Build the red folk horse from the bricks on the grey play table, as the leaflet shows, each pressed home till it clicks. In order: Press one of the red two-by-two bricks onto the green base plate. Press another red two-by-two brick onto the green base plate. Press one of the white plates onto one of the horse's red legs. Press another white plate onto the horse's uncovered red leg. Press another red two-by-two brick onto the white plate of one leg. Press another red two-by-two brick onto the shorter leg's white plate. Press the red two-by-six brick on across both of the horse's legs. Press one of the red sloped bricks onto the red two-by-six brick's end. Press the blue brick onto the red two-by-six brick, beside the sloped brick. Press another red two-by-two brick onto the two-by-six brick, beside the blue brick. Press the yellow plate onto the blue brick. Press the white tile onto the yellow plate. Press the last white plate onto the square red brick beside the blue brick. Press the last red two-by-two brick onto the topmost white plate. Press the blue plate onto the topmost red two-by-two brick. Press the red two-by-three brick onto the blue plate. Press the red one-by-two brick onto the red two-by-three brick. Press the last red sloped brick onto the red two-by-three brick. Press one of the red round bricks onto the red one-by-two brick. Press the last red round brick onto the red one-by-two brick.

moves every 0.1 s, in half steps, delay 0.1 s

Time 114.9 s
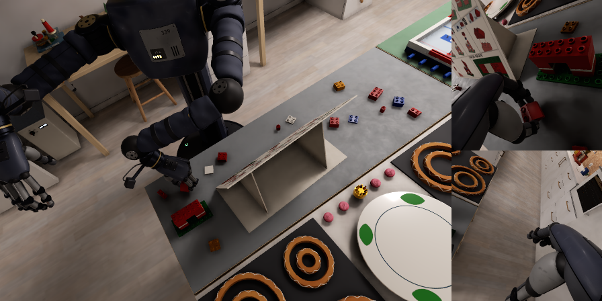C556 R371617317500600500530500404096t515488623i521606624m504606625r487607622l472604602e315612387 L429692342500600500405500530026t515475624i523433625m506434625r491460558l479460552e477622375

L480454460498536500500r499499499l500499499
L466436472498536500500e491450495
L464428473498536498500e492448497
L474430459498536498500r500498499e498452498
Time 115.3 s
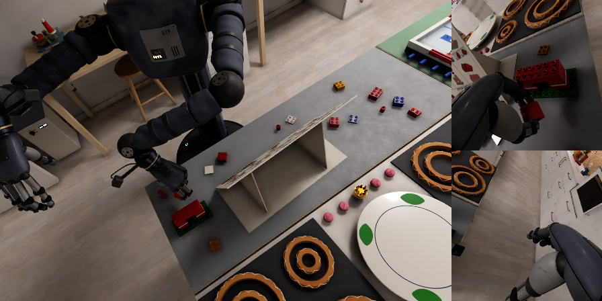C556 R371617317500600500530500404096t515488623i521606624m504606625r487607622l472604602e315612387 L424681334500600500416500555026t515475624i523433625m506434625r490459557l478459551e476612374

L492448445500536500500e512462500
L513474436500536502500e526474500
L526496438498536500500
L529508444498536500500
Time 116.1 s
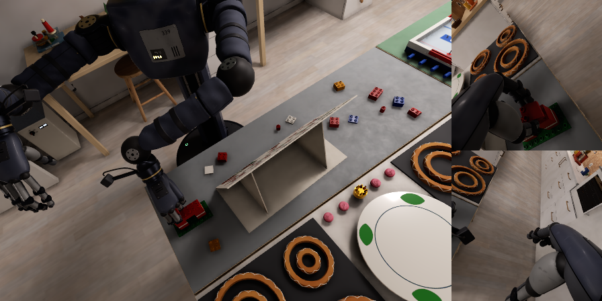C556 R371617317500600500530500404096t515488623i521606624m504606625r487607622l472604602e315612387 L428675314500600498451502587026t515475624i523433625m506434625r490457556l478459551e485608374

L500506500
hold
L500502500
hold
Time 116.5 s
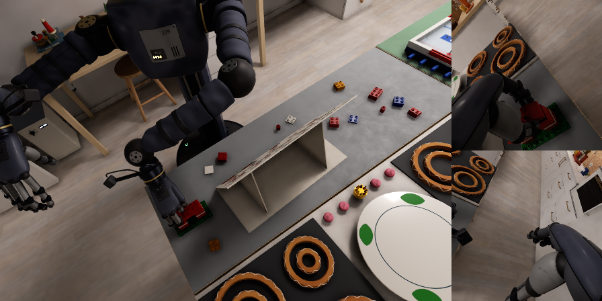C556 R371617317500600500530500404096t515488623i521606624m504606625r487607622l472604602e315612387 L428676314500600499452501588026t515475624i523433625m506434625r490457556l478459551e485609374

hold
hold
L500502502500502500500t502471490i499514495m500516493
L501506504502504498500t502466487i498517495m499518492
L500508502t503464486i498518494m499519491
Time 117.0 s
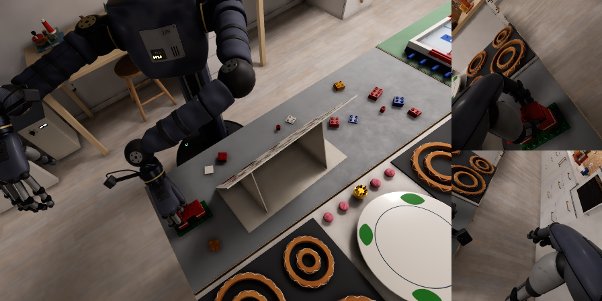C556 R371617317500600500530500404096t515488623i521606624m504606625r487607622l472604602e315612387 L428677314501600499453501588026t515475624i524434625m507434625r490457556l478459551e485609374

L500506500
L500506500
L500506500
L500512502
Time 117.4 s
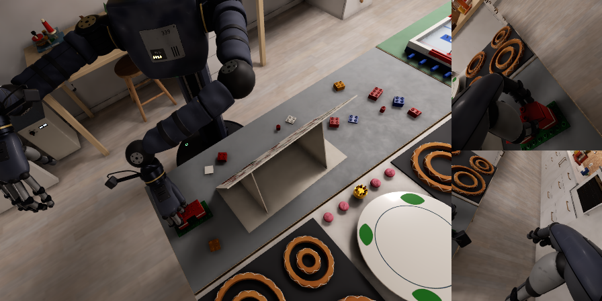C556 R371617317500600500530500404096t515488623i521606624m504606625r487607622l472604602e315612387 L428678314501600499454501589025t515475624i524434625m506435625r490457556l478459551e485610374

L500520502
L500526500502500500500
L500530500
hold
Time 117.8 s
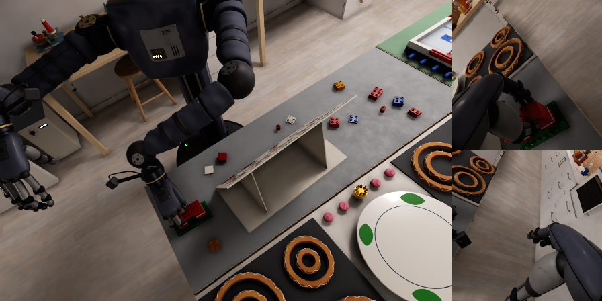C556 R371617317500600500530500404096t515488623i521606624m504606625r487607622l472604602e315612387 L428679314501600499453502588025t514475624i524434625m506435625r490457556l478459551e484611374

hold
L502520502
L502510502
hold
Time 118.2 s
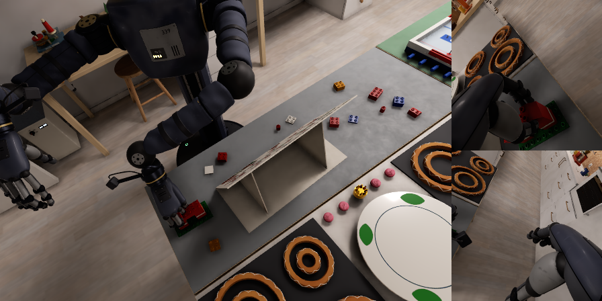C556 R371617317500600500530500404096t515488623i521606624m504606625r487607622l472604602e315612387 L428679314501600499454501589025t515475624i524434625m506435625r490457556l478459551e485611374

L500510502
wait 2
L500506502t503472490i498512496m499514494
L500504502t501490498i499504499m500505499
L500502502t500501500i500499500m500499500
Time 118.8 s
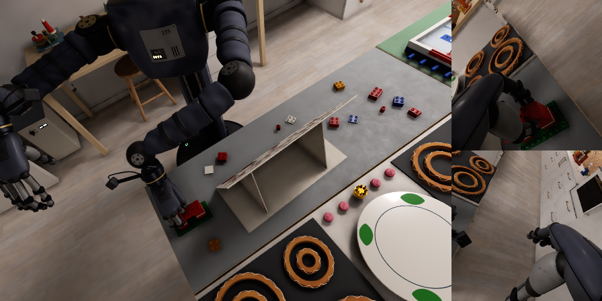C556 R371617317500600500530500404096t515488623i521606624m504606625r487607622l472604602e315612387 L428679314501600500454501589027t515475624i523433625m506434625r490457556l478459551e485611374

L500500502t500502500i500498500m500498500
Lt500503500i500497500m500497500
L500494500t500504500i500496500m500497500e500490500
L504476499498500500500t500511500i500488500m500489500r500502504l500500503e502476500
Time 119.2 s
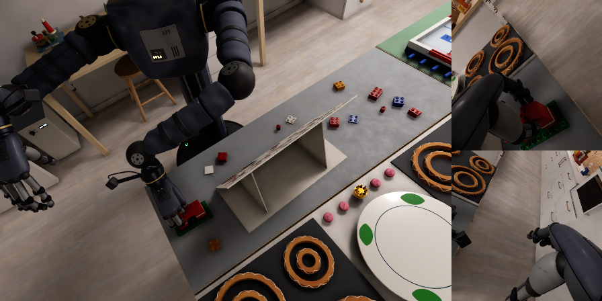C556 R371617317500600500530500404096t515488623i521606624m504606625r487607622l472604602e315612387 L428678314501600500454501589035t515479624i524429625m506430625r490457556l478459551e485610374

L510454499498498500500t500509500i500490500m500489500r500501504l500501503e510472501
L527434494500494500500r500502507l501502506e523468503
L543420490500492500500e535458507
L555412488500492500500r500500504l500500503e542452510
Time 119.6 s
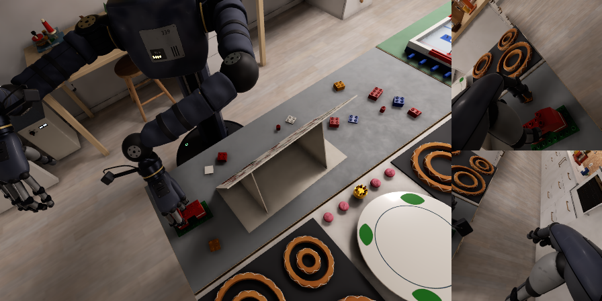C556 R371617317500600500530500404096t515488623i521606624m504606625r487607622l472604602e315612387 L433665313501600499450502587052t515487624i524420625m506420625r490460563l479461557e490602375

L561412488500492500500r500500502l500500502e540456511
L561412486502492500500t500499500r500500502l500500502e538456515
L563414485502490500500e534458515
L565416487500490500500r500500501e535460517
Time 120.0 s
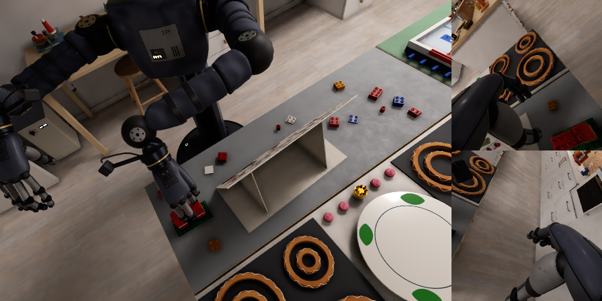C556 R371617317500600500530500404096t515488623i521606624m504606625r487607622l472604602e315612387 L448643309501600500444501583052t515487624i524420625m506420625r490459565l478461559e498592378

L567418489500492500500e535462519
L572422492500492500500
L578428497500492500500
L585438504500492500500
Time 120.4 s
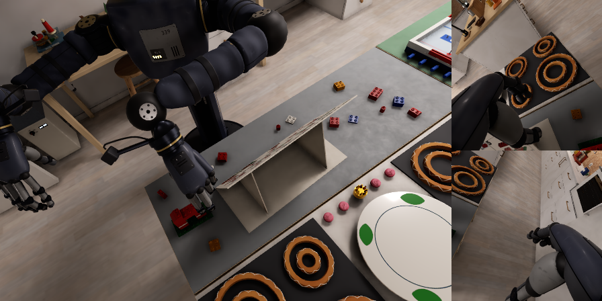C556 R371617317500600500530500404096t515488623i521606624m504606625r487607622l472604602e315612387 L462629308501600500440501580052t515487624i524420625m506420625r490459566l478461559e507585383

L590446510500492500500
L595456517500490500500e558480536
L598466525500492500500e562484540
L599478531500492500500e567496543
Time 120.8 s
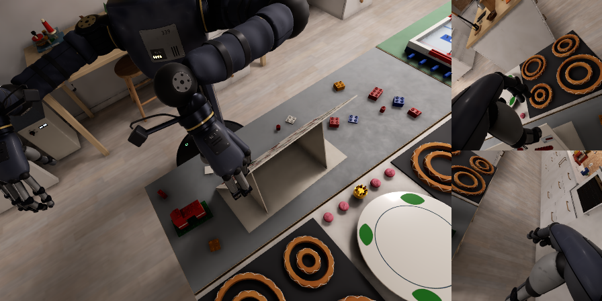C556 R371617317500600500530500404096t515488623i521606624m504606625r487607622l472604602e315611387 L483619312501600500435501576052t515487624i524420625m506420625r490459566l478461559e520581391

L600488535500492500500e567504547
L598498539500492498500e566508551
L599504541502492498500e564514554
L597508541502492500500e560518556
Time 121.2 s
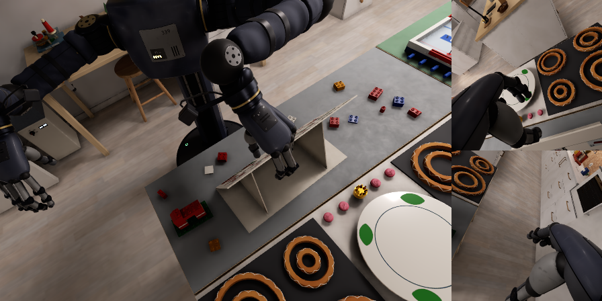C556 R371617317500600500530500404096t515488623i521606624m504606625r487607622l472604602e315611387 L505618320501600500430501572052t515487624i524420625m506420625r490459566l478461559e535583402

L597508543500492500500e557518559
L597510543500492500500e553518561
L597510543500492500500
L597510543500494500500
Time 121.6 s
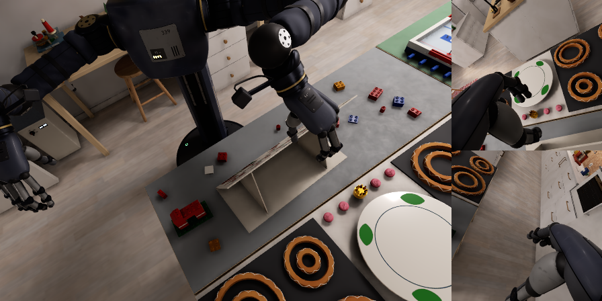C556 R371617317500600500530500404096t515488623i521606624m504606625r487607622l472604602e315611387 L526620329501600500426501567052t515487624i524420625m506420625r490459566l478461559e547588416

L597508543500494500500
L597508543502492500500
L597508543502492500500
L595510543500492500500
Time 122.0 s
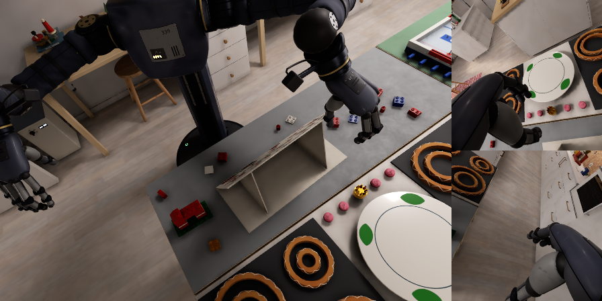C556 R371617317500600500530500404096t515488623i521606624m504606625r487607622l472604602e315611387 L550622340501600500422500563052t515487624i524420625m506420625r490459566l478461559e555594429

L595514545500492500500
L593518548500494500500
L592522550500494500500
L586526555500492500500
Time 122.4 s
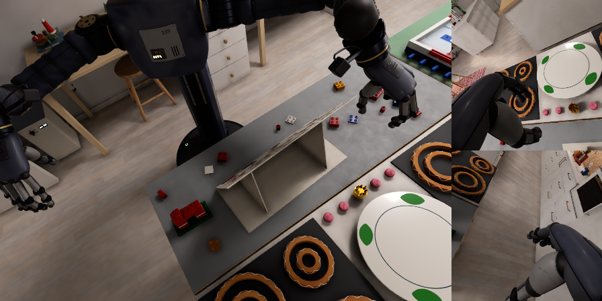C556 R371617317500600500530500404096t515488623i521606624m504606625r487607622l472604602e315612387 L571626351500600500419500559052t515487624i524420625m506420625r490459566l478461559e559601441

L583532557500492500500
L577538562500492498500
L573544563500492498500
L568550565500494500500
